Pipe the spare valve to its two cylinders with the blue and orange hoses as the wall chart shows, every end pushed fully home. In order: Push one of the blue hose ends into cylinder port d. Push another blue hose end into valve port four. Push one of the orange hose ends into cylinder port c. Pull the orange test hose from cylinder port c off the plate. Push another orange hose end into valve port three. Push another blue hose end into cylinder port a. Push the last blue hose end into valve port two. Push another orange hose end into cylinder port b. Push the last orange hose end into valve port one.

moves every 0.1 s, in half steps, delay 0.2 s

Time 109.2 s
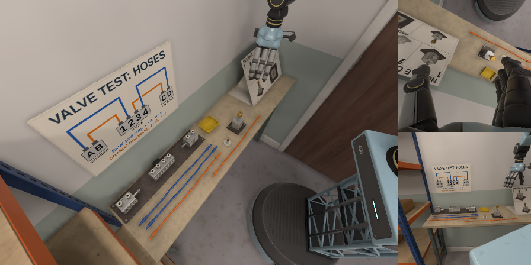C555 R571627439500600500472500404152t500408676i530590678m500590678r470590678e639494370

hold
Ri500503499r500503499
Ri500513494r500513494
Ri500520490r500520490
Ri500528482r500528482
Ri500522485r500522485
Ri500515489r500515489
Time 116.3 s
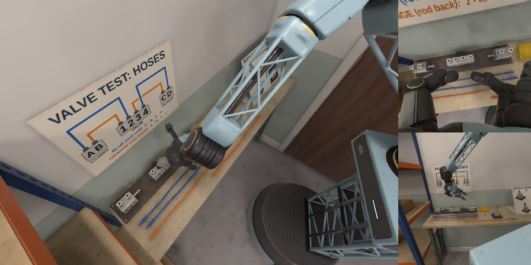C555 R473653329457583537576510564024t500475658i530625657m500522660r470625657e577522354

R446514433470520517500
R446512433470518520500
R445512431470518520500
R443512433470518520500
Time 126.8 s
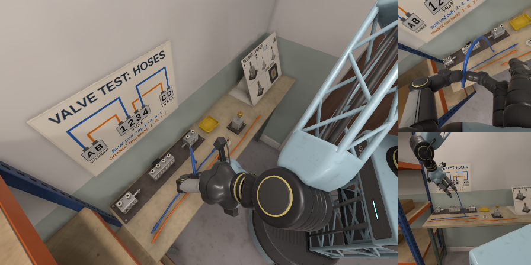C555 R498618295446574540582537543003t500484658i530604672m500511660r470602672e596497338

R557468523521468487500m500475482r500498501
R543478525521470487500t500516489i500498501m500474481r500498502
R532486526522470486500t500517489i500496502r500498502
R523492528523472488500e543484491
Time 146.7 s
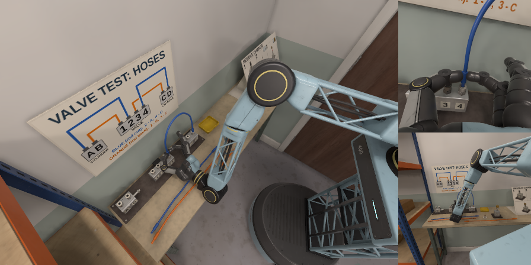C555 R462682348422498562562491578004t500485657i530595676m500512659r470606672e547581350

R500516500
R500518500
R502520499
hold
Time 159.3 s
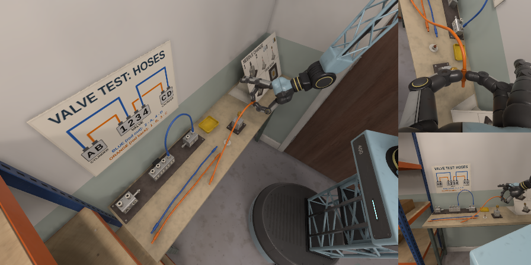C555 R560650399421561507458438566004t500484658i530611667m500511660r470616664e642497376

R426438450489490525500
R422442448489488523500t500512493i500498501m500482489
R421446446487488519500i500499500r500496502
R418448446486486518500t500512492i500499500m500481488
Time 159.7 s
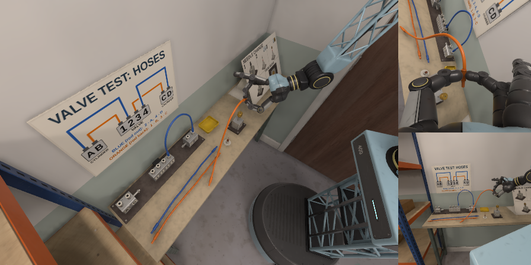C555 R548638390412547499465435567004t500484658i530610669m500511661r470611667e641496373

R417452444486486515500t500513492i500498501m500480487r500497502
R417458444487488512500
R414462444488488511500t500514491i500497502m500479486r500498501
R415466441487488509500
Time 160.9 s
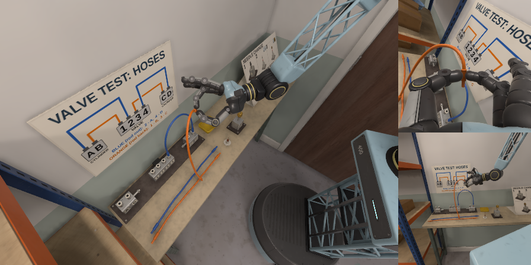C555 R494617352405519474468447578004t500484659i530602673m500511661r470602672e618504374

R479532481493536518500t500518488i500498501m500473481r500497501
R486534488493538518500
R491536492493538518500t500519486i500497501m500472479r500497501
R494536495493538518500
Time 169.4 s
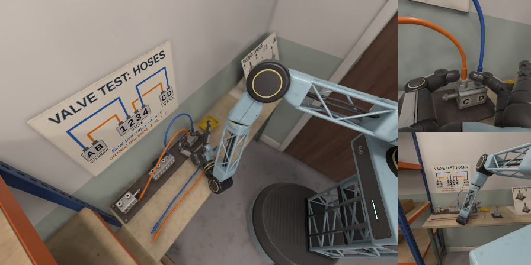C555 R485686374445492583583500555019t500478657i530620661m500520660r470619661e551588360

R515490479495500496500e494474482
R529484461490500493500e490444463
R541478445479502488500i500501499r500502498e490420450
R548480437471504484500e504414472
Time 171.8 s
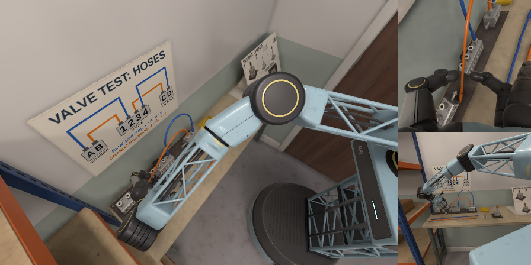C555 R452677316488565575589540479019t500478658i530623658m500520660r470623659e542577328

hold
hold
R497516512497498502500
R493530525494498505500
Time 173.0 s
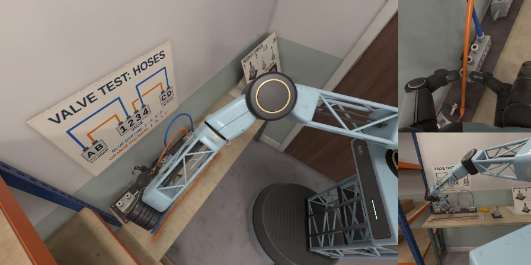C555 R449687326483569571588543479019t500478658i530623658m500520660r470623659e542582335

hold
Rt500503500m500496499r500502498
Rt500505500m500495499
Rm500495500
Rt500504500m500495500
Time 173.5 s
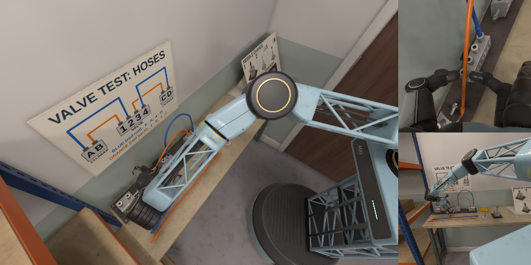C555 R449687325483569571588543479018t500478658i530623658m500519660r470623659e543582335

Rt500503500m500495500
Rt500503500m500495500
Rt500504500m500495500
Rt500504500m500495500
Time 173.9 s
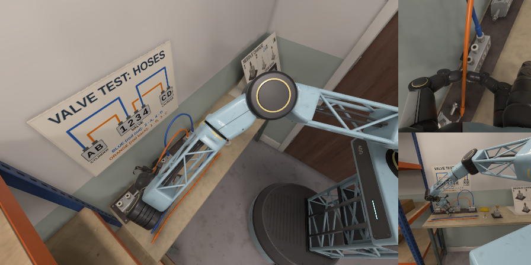C555 R449687325483569571588543479006t500483658i530623658m500513660r470622660e543582335

Rt500500499m500498499
Rt500503498i500500499m500494497r500502498
Rt500506496i500496503m500490494r500498502
Rt500508496i500493506m500488493r500494505
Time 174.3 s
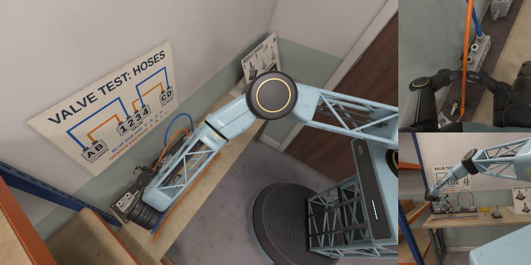C555 R449687325483569571588543479005t500484659i530623658m500512662r470622660e543582335

Ri500493506r500492506
Ri500494504m500489494r500491507
Ri500495504r500493505
Ri500495503r500493505
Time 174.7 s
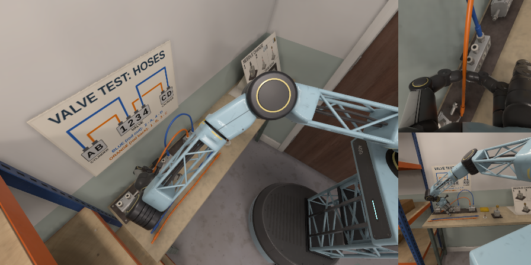C555 R449687325483569571588543479003t500484658i530615666m500511660r470616664e543582335

Ri500494504r500496502
R501498502i500495503r500497502
R501486502i500495503r500498501
R503472500500498500500r500495503
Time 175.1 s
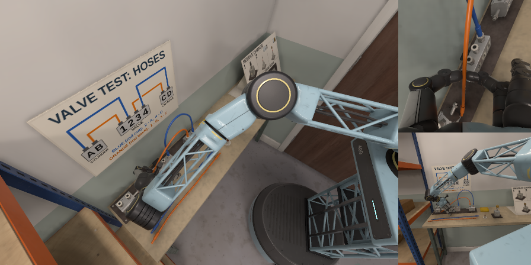C555 R449687325483569571588543479003t500484658i530607671m500511660r470607671e543582335

R511458495502494499500i500497501r500497502e509470516
R521454492502490499500i500498501r500497502
R537454486502484499500i500497501r500498501
R547460483503478498500i500496502r500499500
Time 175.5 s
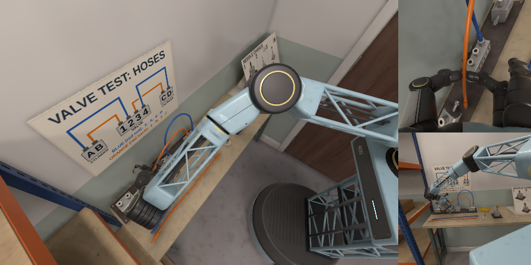C555 R450681325481569570588543482003t500484658i530602673m500511660r470604673e544578337

R557474480506474498500
R562486479506472498500i500496502r500499500
R566494481505470496500r500497502
R567500483505470496500r500496502
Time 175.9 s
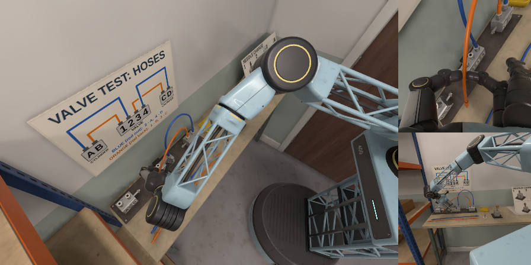C555 R458674322472567569590543495003t500484658i530599675m500511660r470602673e548566343

R567508486505470496500i500498500
R562518487503472498500r500499500e517478523
R554530490503476498500i500499500r500498500e510494520
R545538494503482498500r500498501e502508513
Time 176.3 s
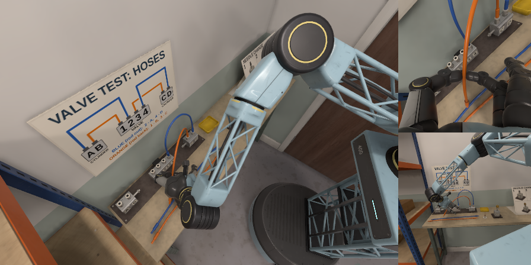C555 R473675317457564563589541519003t500484658i530595676m500511660r470598675e553557347

R531542495503488498500r500496501
R516540495502492499500
R507534500
R504526499
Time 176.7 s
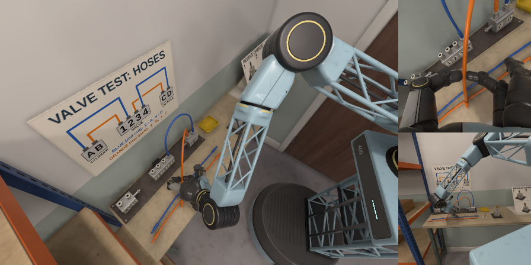C555 R481682316450563559586540531003t500484658i530595676m500511660r470595676e554557350

R502512499
hold
hold
hold
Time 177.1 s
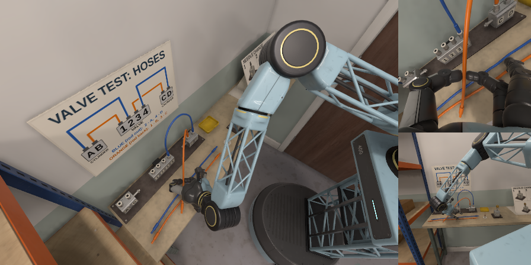C555 R481686316449564558586540532003t500484658i530595676m500511660r470594676e552561350

Rt500506497i500503499m500491495r500503499
Rt500501498i500514493m500498497r500513494
Rt500496499i500517491m500505499r500522488
Rt500494500i500521487m500508500r500521487
Rt500494501i500516489m500508501r500516489
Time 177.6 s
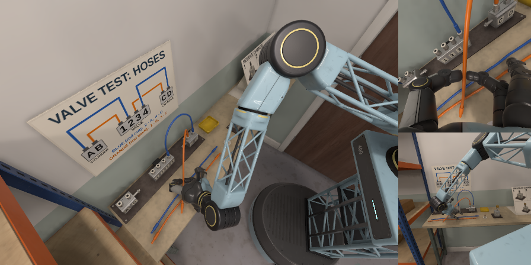C555 R481686316449564558586540531005t500484658i530603673m500512660r470601673e552561350

Ri500512491m500505501r500512491
Rt500498500i500506494
Ri500504496
Rr500502498
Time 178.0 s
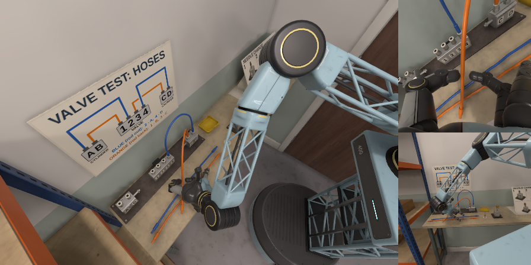C555 R481686316449564558586540531018t500478658i530622660m500520660r470623659e552561350

hold
R503496490499502498500
R510490473497506492500
R508488454495510486500
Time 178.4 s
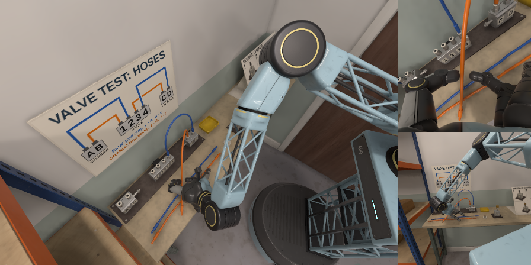C555 R481686316450564558586540531018t500478657i530624657m500520660r470623659e552561350

R503496443492518479500
R495510442489522475500
R489518441487524472500
R484522445489524471500e475556469
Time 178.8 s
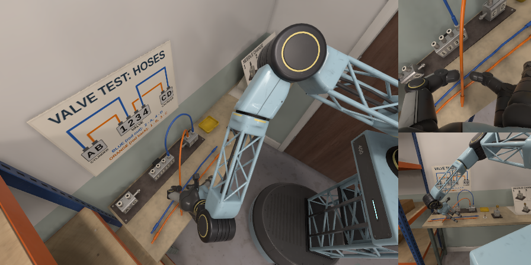C555 R483685306462571559593531522018t500478658i530625657m500520660r470623659e551561346

R482522449489524471500e473562463
R481526454488522474500
R483522460489520478500
R487520469491516482500
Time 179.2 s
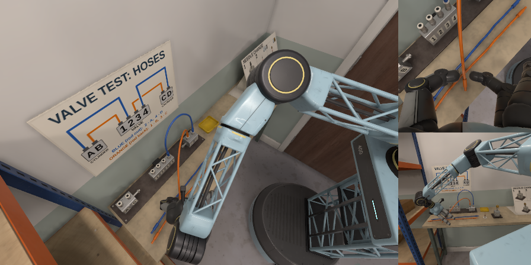C555 R480690296488581557599513504018t500478658i530625657m500520660r470623659e545571338

R490516480493510488500
R493510488497506492500
hold
hold
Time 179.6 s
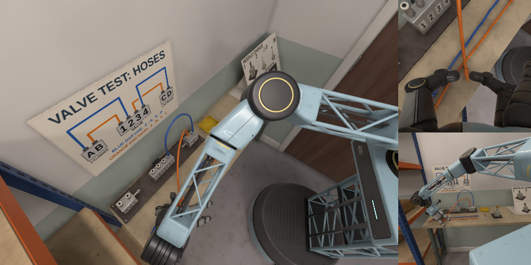C555 R478694290503585553600500493018t500478658i530625657m500520660r470623659e542580332

hold
hold
hold
R503504500500492497500
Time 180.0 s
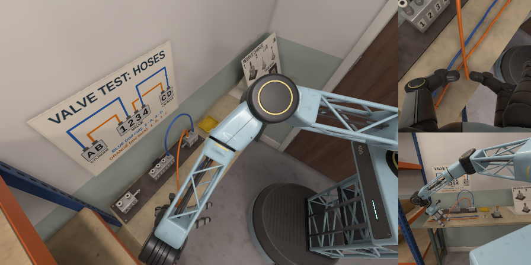C555 R478694289504585553600500492018t500478658i530625657m500520660r470623659e542581331

R506512501502482496500
R507520502502476493500
R506526505504476492500
R505530511504482495500
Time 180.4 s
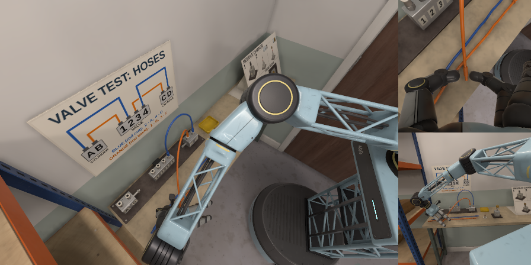C555 R479696290502584554600498500018t500478658i530625657m500520660r470623659e542581331

R505530516503488498500
R502524516
R501520514
R500512507
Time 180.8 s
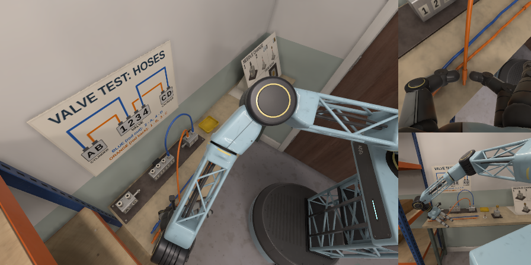C555 R480702292498583556599494512018t500478658i530625657m500520660r470623659e541583331

hold
hold
hold
hold
Rt500503501m500496500r500502498
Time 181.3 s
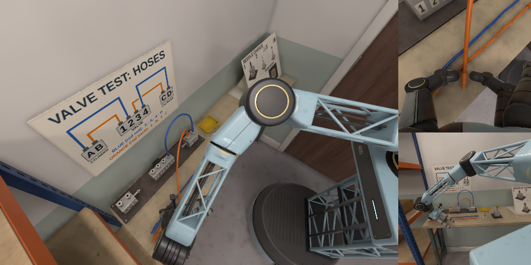C555 R480704293498583556599494512018t500478658i530625657m500520660r470623659e541585332

Rt500505501m500495500
Rt500505500m500495500
Rt500505500m500495500
Rm500495500
Rt500500499i500500501m500497498
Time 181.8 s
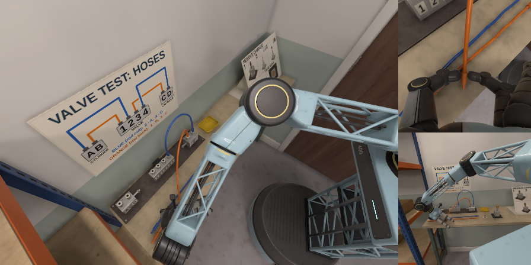C555 R480704293498583556599494512011t500481658i530625657m500516660r470622660e541585332

Rt500502497i500495505m500493495r500499500
Rt500505496i500493506m500489493r500496504
Rt500506496i500491508r500493506
Rt500507497i500492507m500489495r500493505
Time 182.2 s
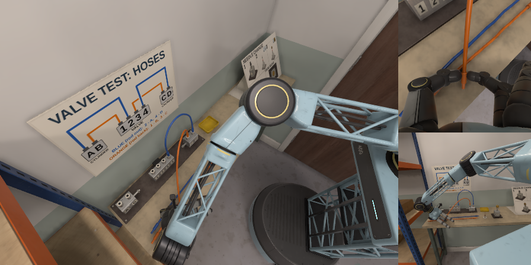C555 R480704293498583556599494512007t500482658i530623659m500513660r470620662e541585332

Ri500492506r500493505
Ri500492505r500493505
Rr500493505
R498496501t500508496m500486492r500495503
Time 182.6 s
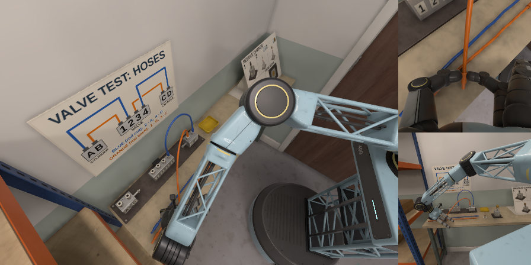C555 R480704293498583556599494512006t500483657i530611668m500513660r470611668e541585332

R500480503504498502500t500513492i500505497m500478486r500500499
R499460506511496505500t500517490i500506496m500473481r500502498
R497448512521494505500i500505497m500473481r500497501
R493448520528492507500t500518490m500472481r500492504
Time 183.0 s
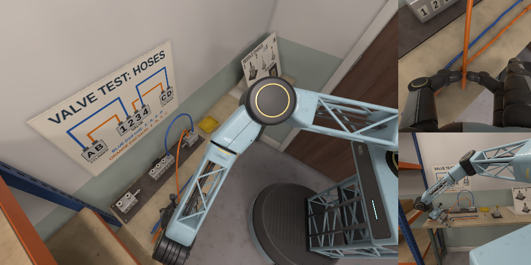C555 R479701294497582558599495513005t500484657i530605672m500512659r470606671e541584332

R490452527534492510500e497476462
R489454533535490511500i500501499m500472480r500492504
R487460537538490512500
R484464539538490512500
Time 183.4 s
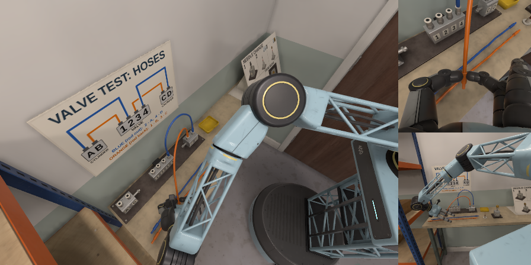C555 R478692298490571570599497517004t500485657i530608670m500512660r470601673e541577326

R482468543537490513500t500517489i500497502m500471479r500497501
R478468548536490511500
R476470552537490510500
R471472556538490512500
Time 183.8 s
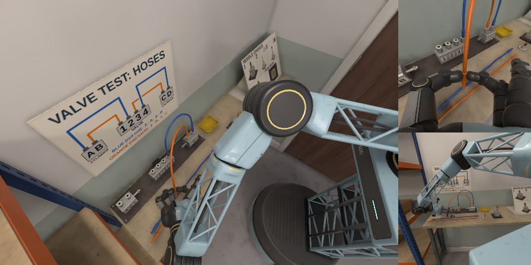C555 R474683307478548585597501524004t500485657i530607671m500512660r470595676e541574319

R467472564537490513500i500500499e498498460
R465470573535490511500e498498460
R459470580535490511500i500499500e498506477
R459478582532492509500i500495503e496520495
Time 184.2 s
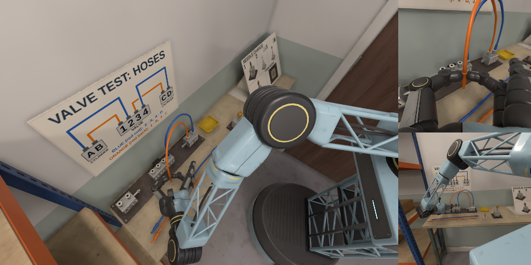C555 R468677320470523592595501531004t500485657i530604672m500512660r470594676e540574313

R462490580523494508500i500493504
R468502568516494505500
R478510551510496503500
R484514536
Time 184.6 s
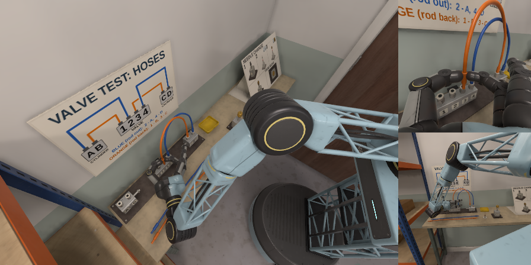C555 R460673335465503593594500535004t500485657i530599675m500512660r470594676e540576311

R493510518
R498504507
hold
hold
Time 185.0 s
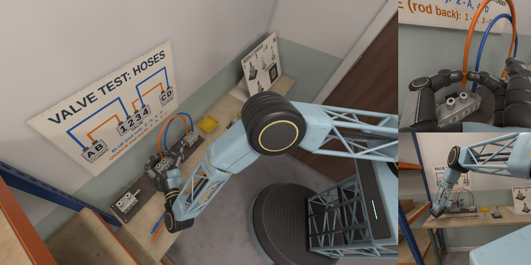C555 R457675342463500593593500537004t500485657i530598675m500512660r470594676e539580313

R501512502
R502524503
R501530502
R501524502
R500520500
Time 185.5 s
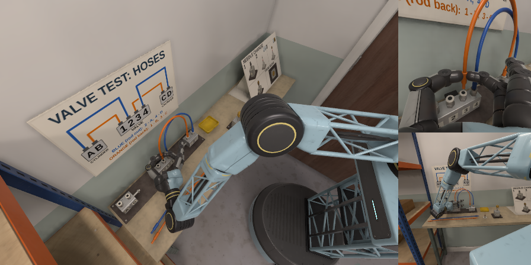C555 R457678342463500593593500537004t500485657i530598675m500512660r470594676e539582313

R500516500
R500514500
R500514500
R500514500
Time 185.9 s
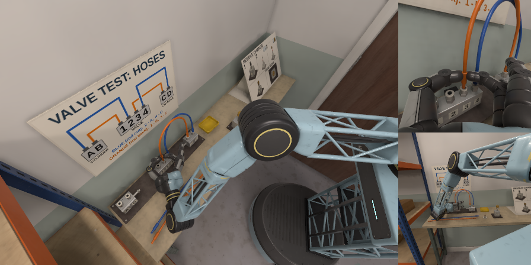C555 R457681342463500593593500537004t500485657i530598675m500512660r470594676e539586312

R500516500
R500516500
R503518500
R501520502
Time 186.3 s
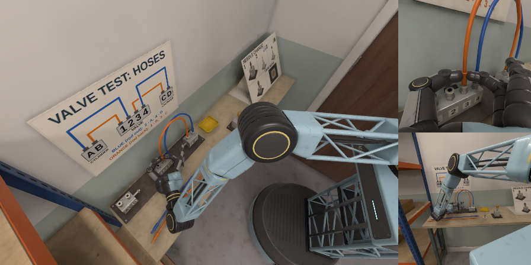C555 R457683342463500593593500537004t500485657i530598675m500513660r470594676e538588312

R500522500
hold
hold
hold
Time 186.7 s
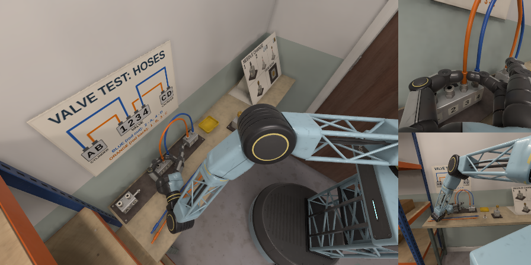C555 R457685342463500593593500537004t500485657i530598675m500513660r470594676e538590312

R500506500
R500500500
R501498502
R501496502
hold
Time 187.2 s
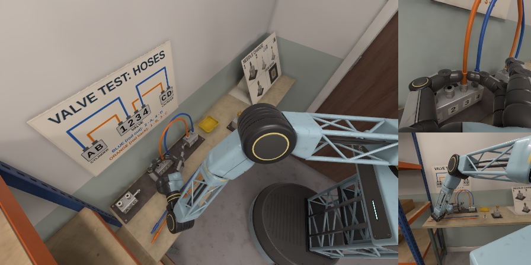C555 R457685342463501593593500537004t500485657i530598675m500513660r470594676e538589312

R500496500
hold
hold
R500500500
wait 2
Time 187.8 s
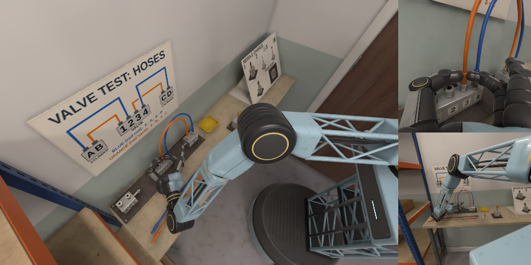C555 R457685342463500593593500537004t500485657i530598675m500513660r470594676e538589312

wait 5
Rt500517490m500471480r500501500
Rt500511494i500508496m500480487r500509496
Rt500500499i500515491m500496496r500517491
Rt500494501i500523484m500506500r500522487
Rt500493501i500519486m500507500
